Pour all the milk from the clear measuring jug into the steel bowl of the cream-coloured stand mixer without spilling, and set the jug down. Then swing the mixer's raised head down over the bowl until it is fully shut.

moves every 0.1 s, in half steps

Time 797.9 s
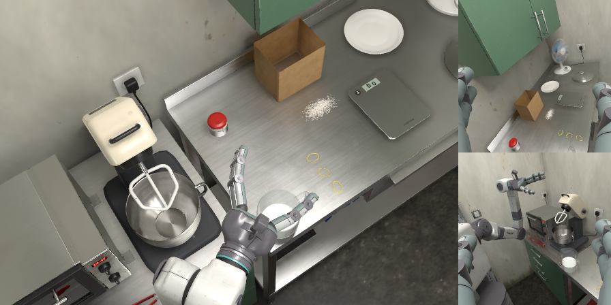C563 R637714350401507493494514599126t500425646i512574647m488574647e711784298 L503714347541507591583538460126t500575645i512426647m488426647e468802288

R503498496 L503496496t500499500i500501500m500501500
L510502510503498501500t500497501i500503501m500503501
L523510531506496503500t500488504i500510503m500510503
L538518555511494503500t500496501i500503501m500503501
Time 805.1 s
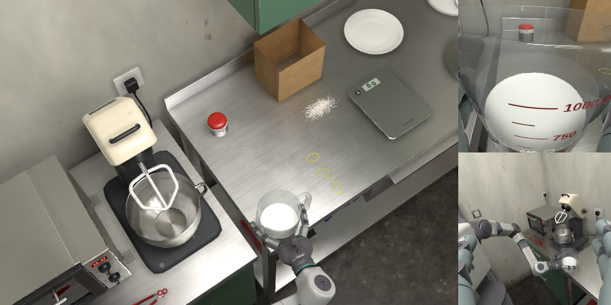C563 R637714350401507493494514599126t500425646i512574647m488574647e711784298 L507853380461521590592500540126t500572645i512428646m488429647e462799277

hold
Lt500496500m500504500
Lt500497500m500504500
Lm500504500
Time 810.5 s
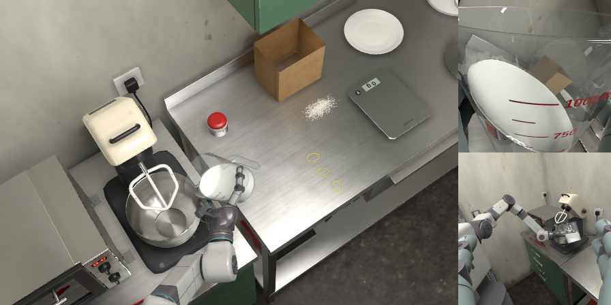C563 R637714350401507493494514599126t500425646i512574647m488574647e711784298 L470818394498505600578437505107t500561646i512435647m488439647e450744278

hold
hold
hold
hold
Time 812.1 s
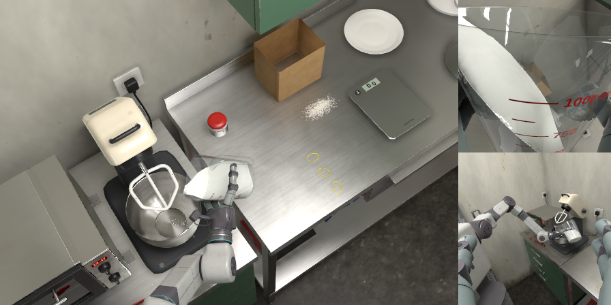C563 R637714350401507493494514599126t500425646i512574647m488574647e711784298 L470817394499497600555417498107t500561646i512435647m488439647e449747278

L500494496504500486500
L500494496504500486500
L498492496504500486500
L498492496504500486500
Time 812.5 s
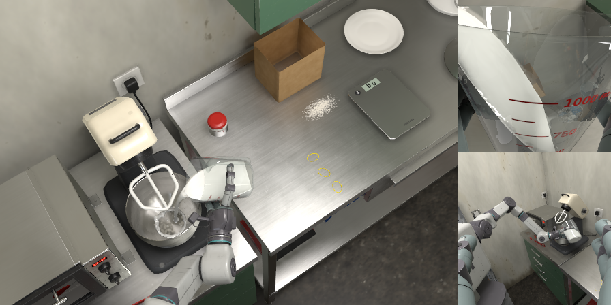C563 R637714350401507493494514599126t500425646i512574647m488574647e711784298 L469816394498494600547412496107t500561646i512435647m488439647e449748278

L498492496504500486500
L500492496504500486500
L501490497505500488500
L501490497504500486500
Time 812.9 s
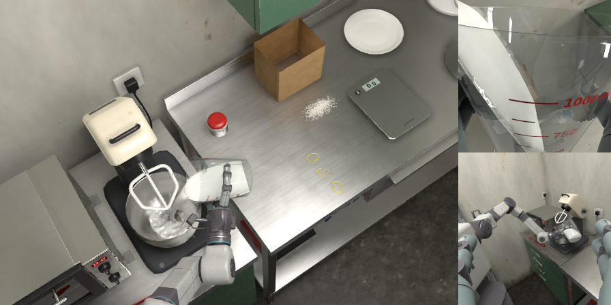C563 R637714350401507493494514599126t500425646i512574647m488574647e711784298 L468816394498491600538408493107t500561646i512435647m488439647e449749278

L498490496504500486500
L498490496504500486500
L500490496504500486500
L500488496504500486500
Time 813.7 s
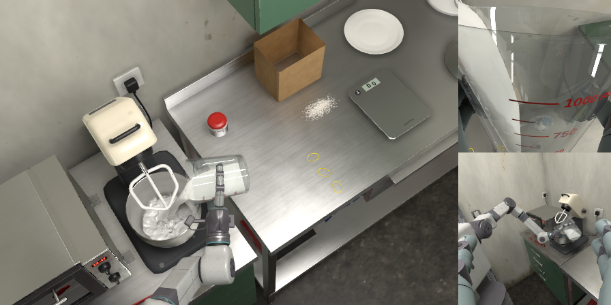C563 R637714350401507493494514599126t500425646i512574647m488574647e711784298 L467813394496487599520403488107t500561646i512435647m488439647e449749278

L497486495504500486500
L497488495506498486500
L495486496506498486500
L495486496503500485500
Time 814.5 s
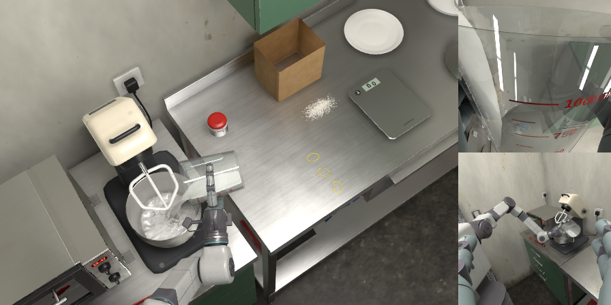C563 R637714350401507493494514599126t500425646i512574647m488574647e711784298 L464809393492482598499402482107t500561646i512435647m488439647e449748277

L500492496503500496500
hold
hold
hold
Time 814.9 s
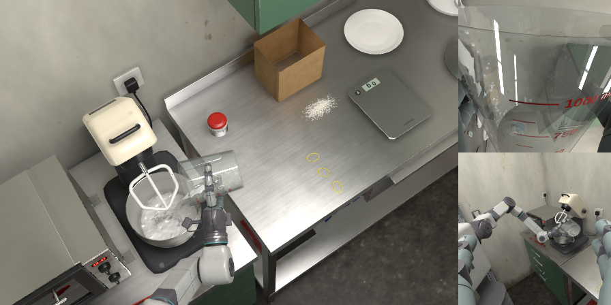C563 R637714350401507493494514599126t500425646i512574647m488574647e711784298 L464809392491481598497402481107t500561646i512435647m488439647e449748277

hold
hold
hold
hold
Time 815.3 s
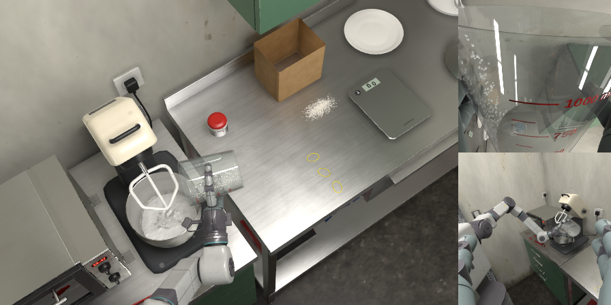C563 R637714350401507493494514599126t500425646i512574647m488574647e711784298 L464809392491481598497402481107t500561646i512435647m488439647e449748277

hold
hold
hold
hold
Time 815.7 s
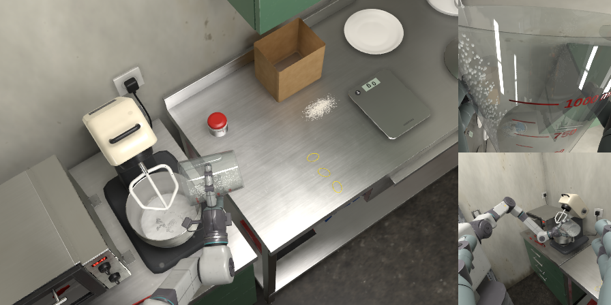C563 R637714350401507493494514599126t500425646i512574647m488574647e711784298 L464809392491481598497402481107t500561646i512435647m488439647e449748277

hold
hold
hold
hold
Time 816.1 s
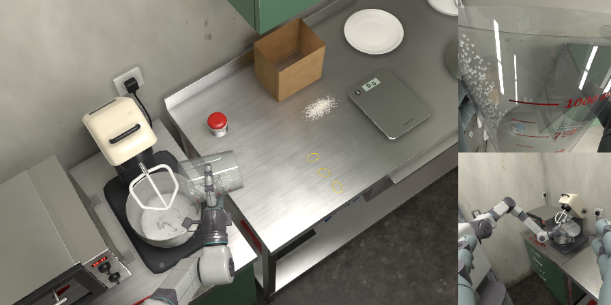C563 R637714350401507493494514599126t500425646i512574647m488574647e711784298 L464809392491481598497402481107t500561646i512435647m488439647e449748277

hold
hold
hold
hold
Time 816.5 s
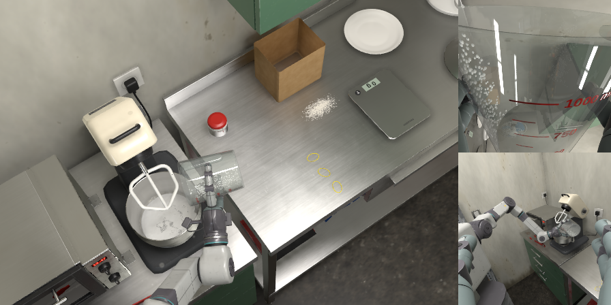C563 R637714350401507493494514599126t500425646i512574647m488574647e711784298 L464809392491481598497402481107t500561646i512435647m488439647e449748277

hold
hold
hold
hold
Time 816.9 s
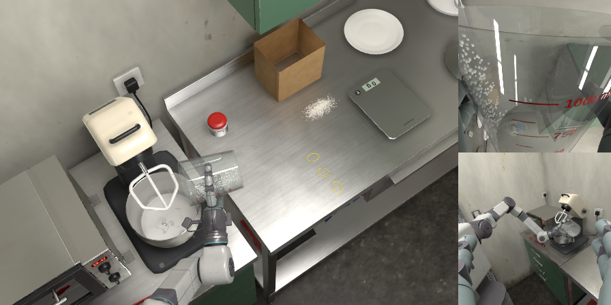C563 R637714350401507493494514599126t500425646i512574647m488574647e711784298 L464809392491481598497402481107t500561646i512435647m488439647e449748277

hold
hold
L506502499496500509500
L510508502493500517500
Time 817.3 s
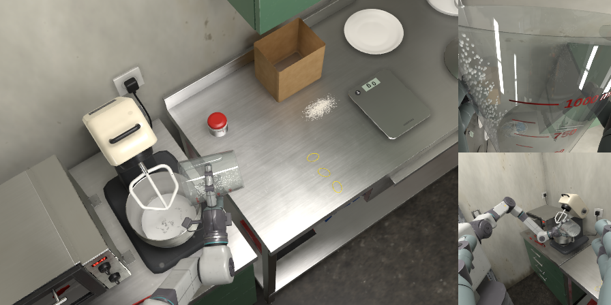C563 R637714350401507493494514599126t500425646i512574647m488574647e711784298 L464809393492482598499402482107t500561646i512435647m488439647e449748277

L512514501493500524500
L513516500491500530500
L514518501489500535500
L514516501488502538500
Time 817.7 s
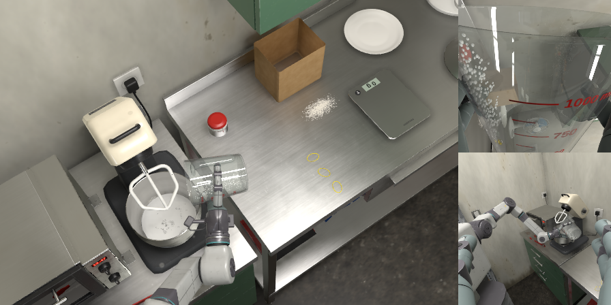C563 R637714350401507493494514599126t500425646i512574647m488574647e711784298 L467813393495487599520403488107t500561646i512435647m488439647e449749278

L513512500488502538500
L512510498489500540500
L516510501489500540500
L520516503488500538500
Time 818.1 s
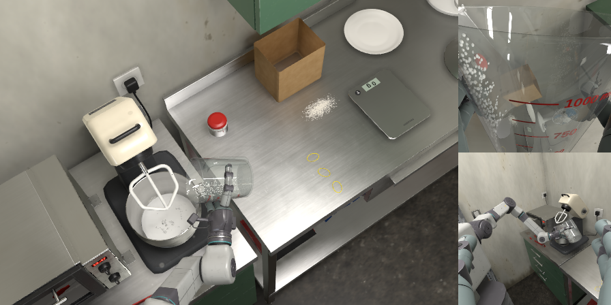C563 R637714350401507493494514599126t500425646i512574647m488574647e711784298 L469817394498494600546411496107t500561646i512435647m488439647e449749278

L532536505488500538500
L547554507488500538500
L553552501487498536500
L552538495486496537500
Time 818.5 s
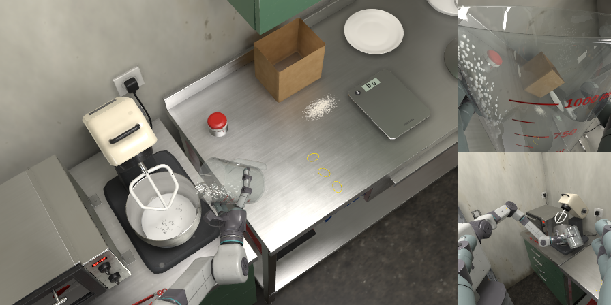C563 R637714350401507493494514599126t500425646i512574647m488574647e711784298 L477827396498503600568427503107t500561646i512435647m488439647e449758279

L551520484483492536500
L551508477480490535500
L548504475482490534500
L544506477483490536500
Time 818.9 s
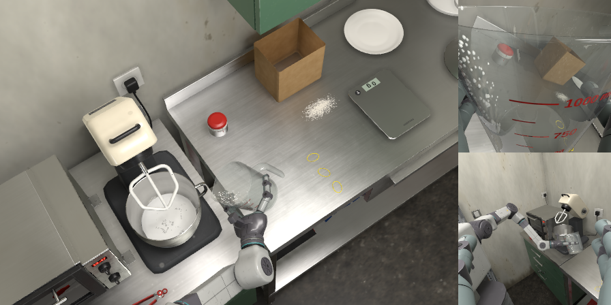C563 R637714350401507493494514599126t500425646i512574647m488574647e711784298 L487831392489514598584448517107t500561646i512435647m488439647e450761279

L542512480485490535500
L543514482486488537500
L543514482487488536500
L550516478486488537500
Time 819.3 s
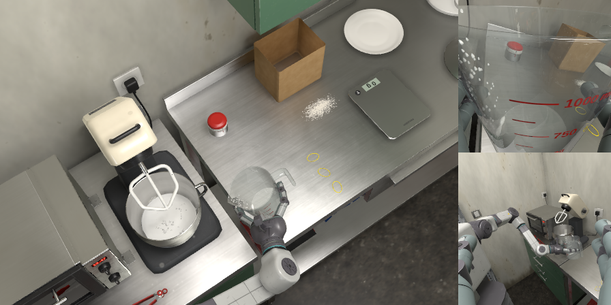C563 R637714350401507493494514599126t500425646i512574647m488574647e711784298 L495835389477520595592473528107t500561646i512435647m488439647e451771279

L553516476487486534500
L556520477489486531500
L545534483493488524500
L534550487496492518500
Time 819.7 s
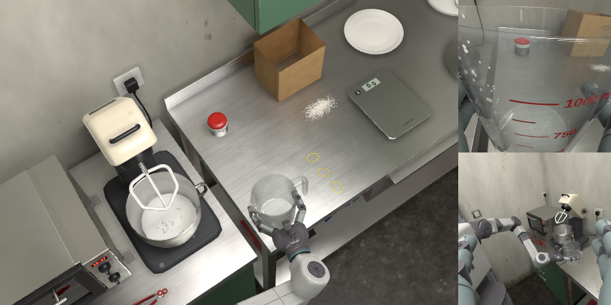C563 R637714350401507493494514599126t500425646i512574647m488574647e711784298 L505841385464522591592496538107t500561646i512435647m488439647e457789281

L516550492498496510500
L506540494
L500530496e508512507
L500522496e506508506
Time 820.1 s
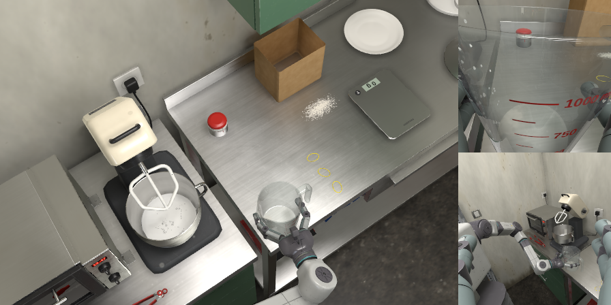C563 R637714350401507493494514599126t500425646i512574647m488574647e711784298 L507850384461521590592500540107t500561646i512435647m488439647e462797281

L499514498
L502512499
L502506499
hold
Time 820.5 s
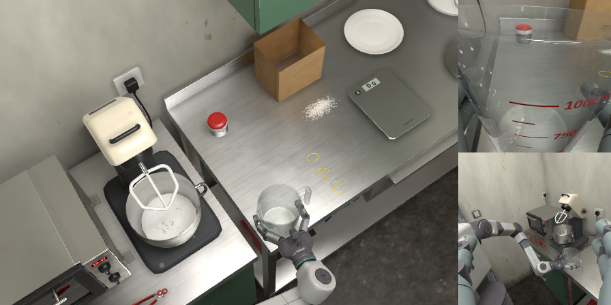C563 R637714350401507493494514599126t500425646i512574647m488574647e711784298 L507853384461521590592500540107t500561646i512435647m488439647e463798282

L501498497
hold
hold
L501500497t500478502i500516504m500520502
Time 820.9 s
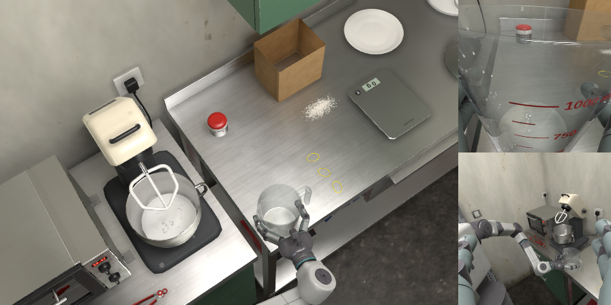C563 R637714350401507493494514599126t500425646i512574647m488574647e711784298 L507853384461521590592500540107t500561646i512435647m488439647e463798282

Lt500496501i500503501m500503501
Lt500501500i500499500m500499500
Lt500501500i500499500m500498500
Lt500501500i500499501m500498500
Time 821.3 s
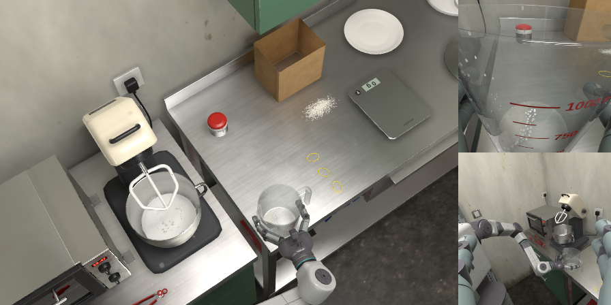C563 R637714350401507493494514599126t500425646i512574647m488574647e711784298 L507854384461521590592500540112t500564646i512432646m488437647e463798282

Lt500501500i500499501m500498500
Lt500508500i500495501m500493500
L502496495t500509500i500495500m500493500
L508492477t500506500i500495500
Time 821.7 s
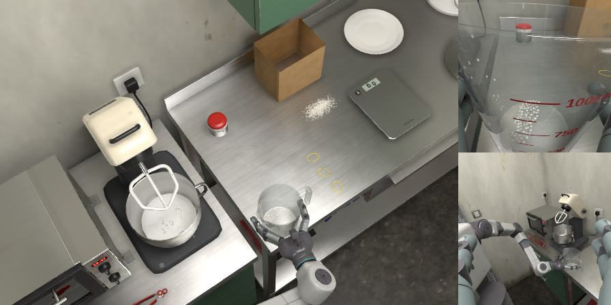C563 R637714350401507493494514599126t500425646i512574647m488574647e711784298 L507854384461521590592500540125t500571646i512427647m488431647e463798282

L520486456i500499500
L529480435t500499500i500502500
L535476420i500504500
L536476415i500503500
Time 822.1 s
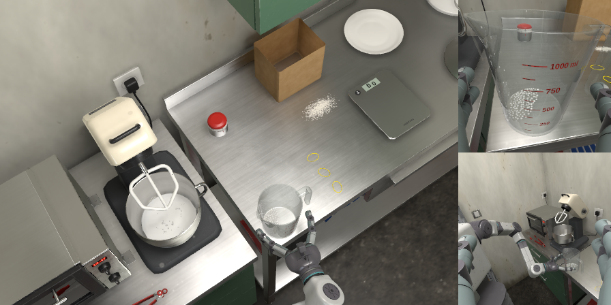C563 R637714350401507493494514599126t500425646i512574647m488574647e711784298 L513851372461521590592500540126t500572646i512427647m488429647e461797279

L536478418
L531480427
L525484441
L514490467
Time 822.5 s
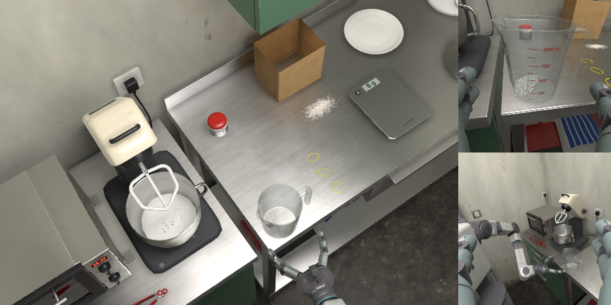C563 R638714350401507493494514599126t500425646i512574647m488574647e711784298 L519847357461521590592500540126t500572646i512429647m488429647e460797275

L504494486
hold
hold
hold
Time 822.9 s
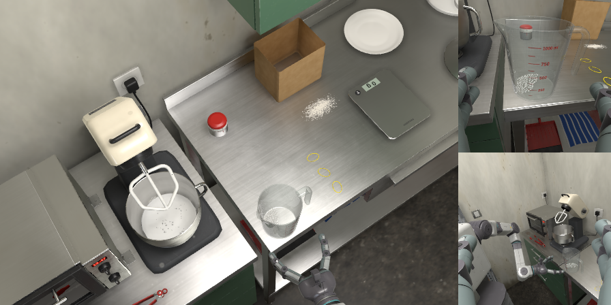C563 R638714350401507493494514599126t500425646i512574647m488574647e711784298 L519847356461521590592500540126t500572646i512429647m488429647e460798275

hold
L502500499
L500500500
hold
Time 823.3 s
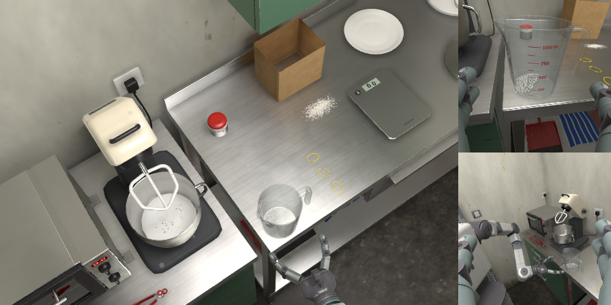C563 R637714350401507493494514599126t500425646i512574647m488574647e711784298 L519847356461521590592500540126t500572646i512429647m488429647e461798275

hold
hold
L495476498502494495500t500495500i500505500m500506500
L489452501504488486500t500490500i500510500m500511500
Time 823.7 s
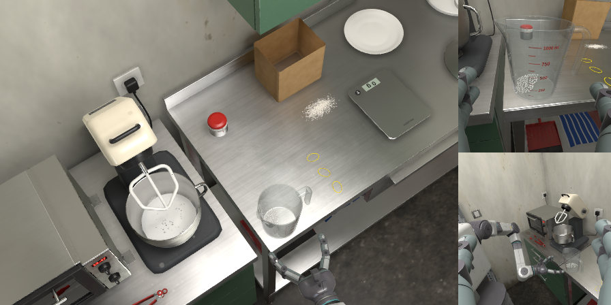C563 R637714350401507493494514599126t500425646i512574647m488574647e711784298 L519846356460521589591499541124t500571646i512430647m488430647e460797275

L484430504506482481500t500489500i500511500m500512500
L480420506508478477500t500491499i500510499m500511499
L474414511509476475500t500494500i500510500m500511500
L471414513510474472500t500495500i500511500m500512500
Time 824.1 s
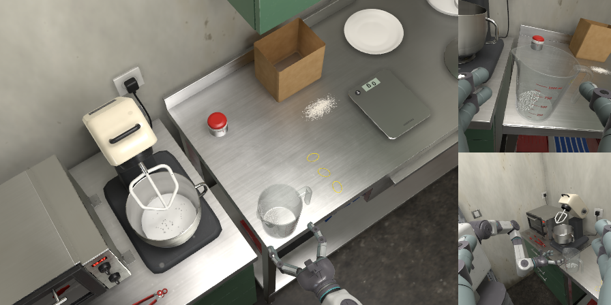C563 R638714350401507493494514599126t500425646i512574647m488574647e711784298 L514831358451524584583482553097t500559646i512443647m488445646e458793276

L465420516510474472500t500494500i500512500m500513500
L461426516510474472500t500493500i500511500m500512500
L455432522510474472500t500492500i500511500m500512500
L450438524510474472500t500492500i500512500m500512500
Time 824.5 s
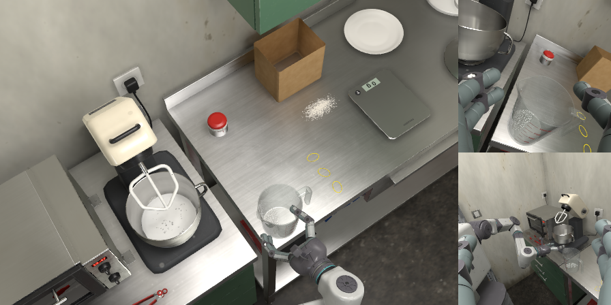C563 R638714350401507493494514599126t500425646i512574647m488574647e711784298 L506816362442530576566463565076t500551646i512456647m488459647e455785278

L447446528511476474500t500491500i500512500m500505500
L442450531511474474500t500491500i500505500m500505500
L438454533510474472500t500491500i500505500m500503500
L437456531510476472500t500490500
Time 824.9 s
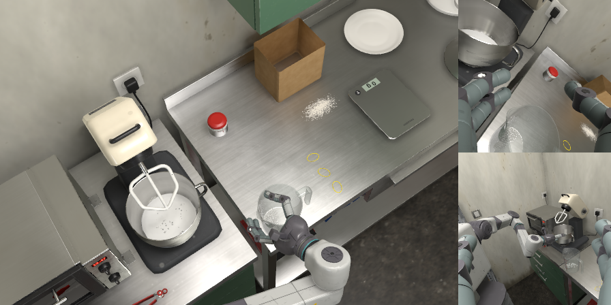C563 R637714350401507493494514599126t500425646i512574647m488574647e711784298 L494806368435537567544447572058t500541646i512466647m488466647e452773279

L437454531510474472500t500497499i500505499m500504499
L438450533510474472500t500486497i500512497m500512497e494368510
L435444532510474472500t500497500i500500499m500501500e503360501
L431432528510476472500t500490498i500505499m500505499e508376480
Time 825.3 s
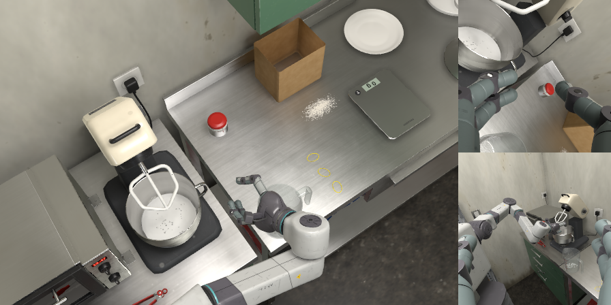C563 R637714350401507493494514599126t500425646i512574647m488574647e711784298 L480796376432545558519435573039t500530644i512474645m488474645e450746281

L431424519508476473500t500503501i500494501m500494501
L429414515507478476500i500496501m500496501
L432406513507482478500
L437404509504486482500
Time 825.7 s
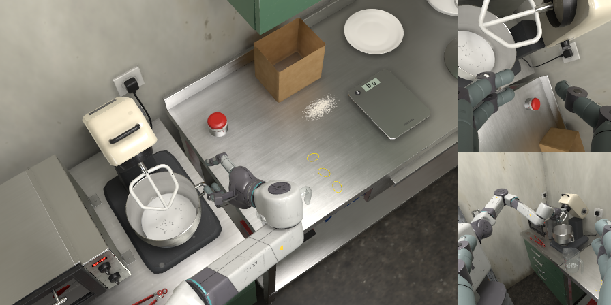C563 R637714350401507493494514599126t500425646i512574647m488574647e711784298 L466780380433554550495429570046t500532645i512469646m488469646e452729272

L441402504504488486500
L440398502505488488500m500499500
L444402500505488488500
L443400503504488486500
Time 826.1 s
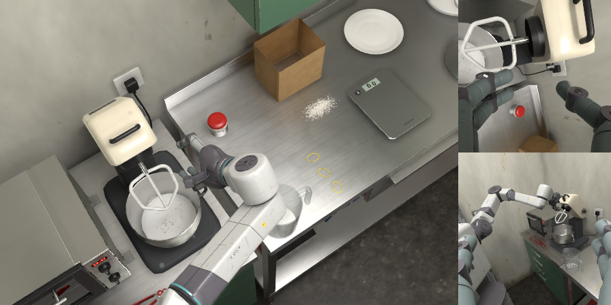C563 R637714350401507493494514599126t500425646i512574647m488574647e711784298 L453760381434559546482428567047t500533645i512469646m488469647e453724265

L438404506504486486500
L434416508506486486500
L427438516507484483500
L427466521507484483500
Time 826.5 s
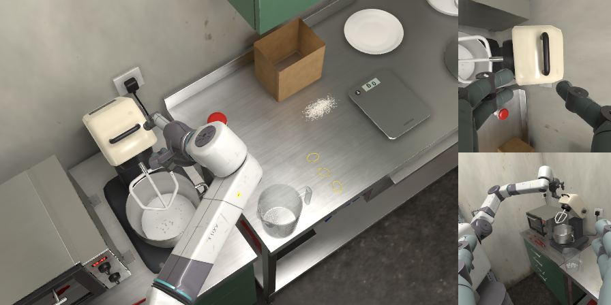C563 R637714350401507493494514599126t500425646i512574647m488574647e711784298 L439744384437565542467428562047t500533645i512469646m488468647e453724267

L445500520505488488500
L462514518502492492500
L482512509503496496500
hold
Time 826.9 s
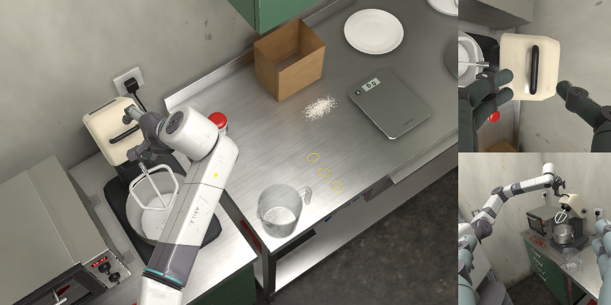C563 R637714350401507493494514599126t500425646i512574647m488574647e711784298 L430746388439569539458430558047t500533645i512469646m488468647e453727271

L503496494
hold
hold
hold
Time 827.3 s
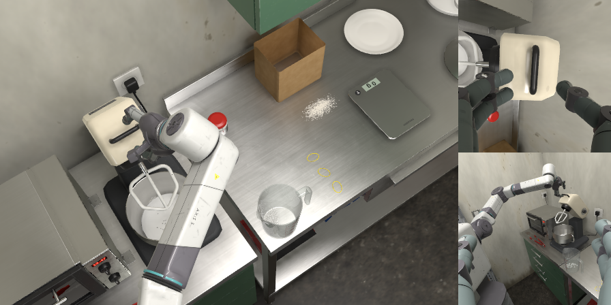C563 R637714350401507493494514599126t500425646i512574647m488574647e711784298 L430745387439568540458429557047t500533645i512469646m488468647e453727271

hold
L489510506t500495500i500504500m500505500
L479524511
L470536516500498500500i500504500m500505500
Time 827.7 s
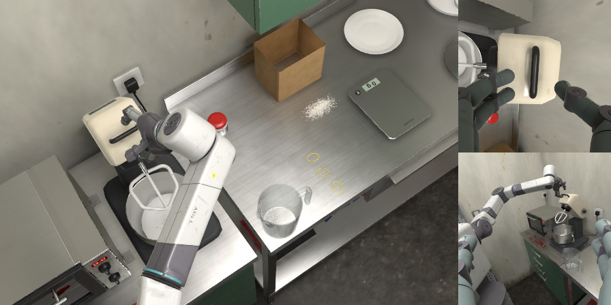C563 R637714350401507493494514599126t500425646i512574647m488574647e711784298 L428747389439568540458430557044t500531645i512470646m488470647e452728272

L468536517t500495500i500504500m500505500
L472532515t500495500i500504500m500505500
L479524511t500495500i500504500m500505500
L491510505t500495500i500504500m500505500
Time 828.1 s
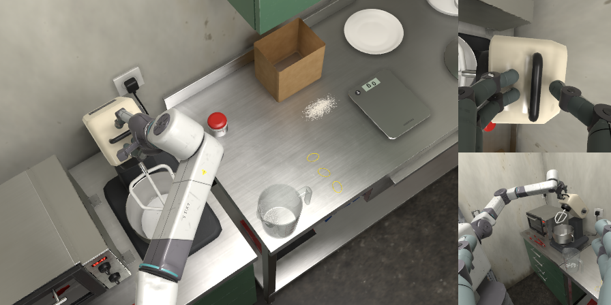C563 R637714350401507493494514599126t500425646i512574647m488574647e711784298 L421756393439569539458430557031t500524645i512475646m488477647e452731275

L497502499t500495500i500504500m500505500
Lt500495500i500504500
Lt500495500i500504500m500504500
Lt500495500i500504500m500504500
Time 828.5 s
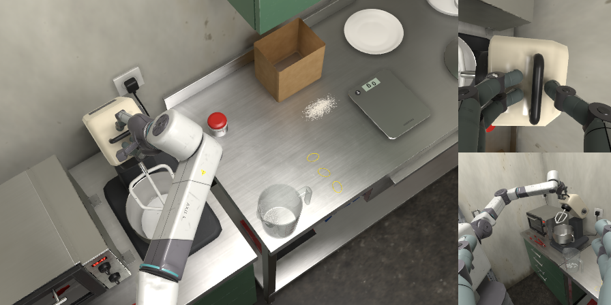C563 R638714350400507493494514599126t500425646i512574647m488574647e711784298 L421756393439569539458430557021t500519645i512480646m488481646e452731275

L499500498t500495500i500504500
Lt500495500i500504500m500504500
L501500497t500495500i500504500
L507506487503500501500t500495500i500504500m500503501
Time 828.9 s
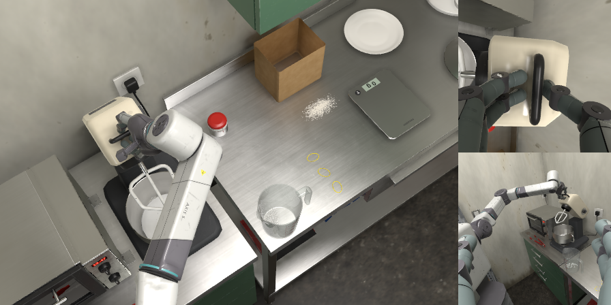C563 R637714350401507493494514599126t500425646i512574647m488574647e711784298 L421756393439569539458430557011t500513645i512484646m488484646e452731275

L517514477504500503500t500495500i500504500m500503501
L526524464506500506500t500500499i500504500m500503501
L534536453507500505500t500498499i500504501m500503501
L542548442507500505500i500504500m500503501
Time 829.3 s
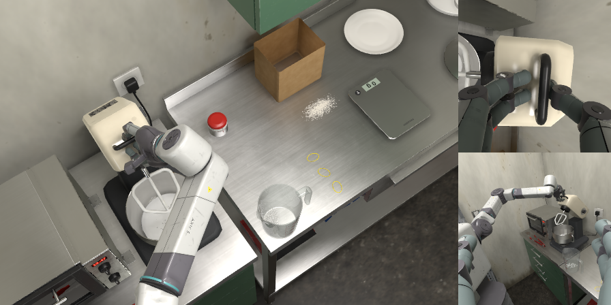C563 R637714350401507493494514599126t500425646i512574647m488574647e711784298 L425761388437565542460426554011t500517647i512489646m488490646e452728267

L544558438508500507500i500505500m500503500
L545566440510498506500i500506499m500505500
L542572444510500506500i500505500m500505500
L538576448511500508500t500484493i500507496m500508496
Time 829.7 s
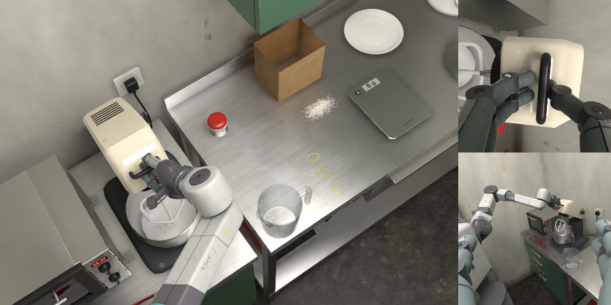C563 R637714350401507493494514599126t500425646i512574647m488574647e711784298 L433774376433559546464421549005t500516647i512494646m488494647e454721256

L536578452511500508500t500473486i500515492m500515492
L532580458510500506500t500466479i500520487m500520487
L531578461510500506500t500474483i500519488m500516490
L530574463509500509500t500476485i500521488m500516491
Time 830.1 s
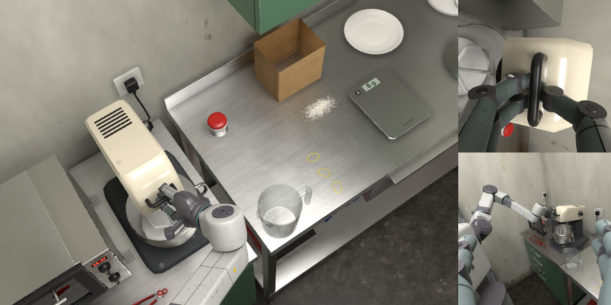C563 R637714351401507493494514599126t500425646i512574647m488574647e711784298 L439791368431552550468416543000t500505642i512498644m488501642e454721255

L525566471508500507500
L522554477507500505500
L519540481506500506500
L515528485i500521487e491528516
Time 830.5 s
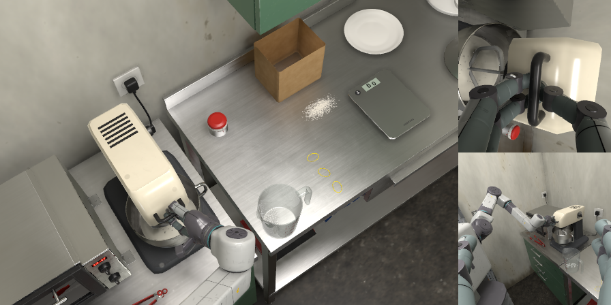C563 R637714350401507493494514599126t500425646i512574647m488574647e711784298 L441804365429546553471412538000t500505643i512498645m488502642e452725259

L514518488502500504500
L513510491504500503500i500522486m500516491
L513508491
L513508491502500504500
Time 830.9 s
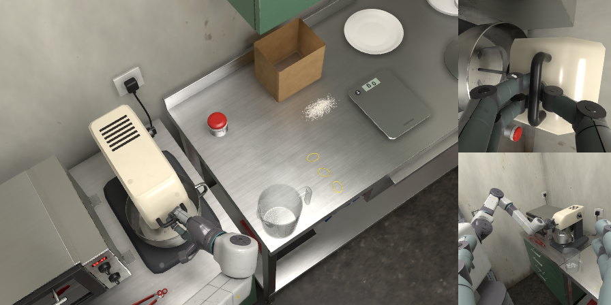C563 R637714350401507493494514599126t500425646i512574647m488574647e711784297 L442808364428544553472411536000t500505643i512499644m488502643e451728261

L513512491
Lt500473483i500519489
Lt500472482
hold
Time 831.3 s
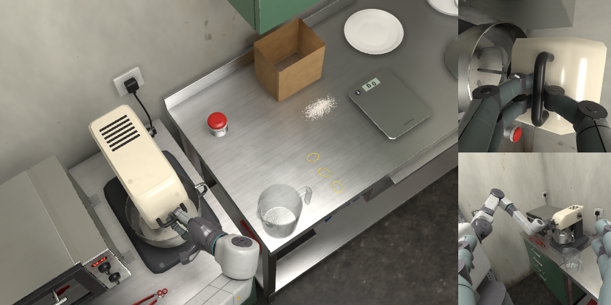C563 R637714350401507493494514599126t500425646i512574647m488574647e711784298 L442809364427543554473410535000t500507644i512501644m488504642e451729261

Li500517489
hold
L510506490e494518494
Le491532487
